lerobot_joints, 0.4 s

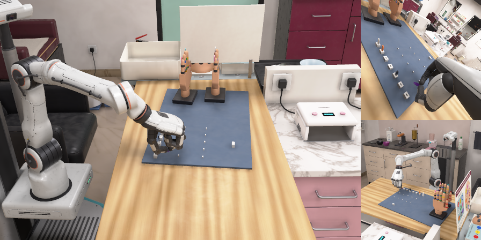R joints 28 0 95 14 75 -84, 579 -126 37, 4 2 -100, 90 44 4, 0, tips 24 55 154, 26 78 157, 9 63 92, -14 60 82, -31 58 74. Torso joints 163. Base. Camera 725 -1252 823, -8 86 -50, 100 8 -2
{"j1.pos": 27.6, "j2.pos": -0.4, "j3.pos": 95.1, "j4.pos": 13.6, "j5.pos": 75.2, "j6.pos": -84.2, "grip.pos": 0, "thumb_x.pos": 24.2, "thumb_y.pos": 54.6, "thumb_z.pos": 154.0, "index_x.pos": 26.1, "index_y.pos": 77.9, "index_z.pos": 156.8, "middle_x.pos": 9.2, "middle_y.pos": 62.7, "middle_z.pos": 92.0, "ring_x.pos": -14.3, "ring_y.pos": 60.2, "ring_z.pos": 81.8, "little_x.pos": -30.5, "little_y.pos": 58.4, "little_z.pos": 74.4, "t1.pos": 163.4, "forward.pos": 0.0, "left.pos": 0.0, "turn_left.pos": 0.0}

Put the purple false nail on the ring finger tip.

{"j1.pos": 25.0, "j2.pos": -2.3, "j3.pos": 97.3, "j4.pos": 13.6, "j5.pos": 73.2, "j6.pos": -81.4, "grip.pos": 0, "thumb_x.pos": 24.5, "thumb_y.pos": 57.3, "thumb_z.pos": 152.9, "index_x.pos": 26.8, "index_y.pos": 75.6, "index_z.pos": 155.2, "middle_x.pos": 9.2, "middle_y.pos": 62.8, "middle_z.pos": 92.3, "ring_x.pos": -14.5, "ring_y.pos": 60.6, "ring_z.pos": 81.6, "little_x.pos": -30.0, "little_y.pos": 58.4, "little_z.pos": 74.8, "t1.pos": 163.4, "forward.pos": 0.3, "left.pos": -23.2, "turn_left.pos": 0.0}
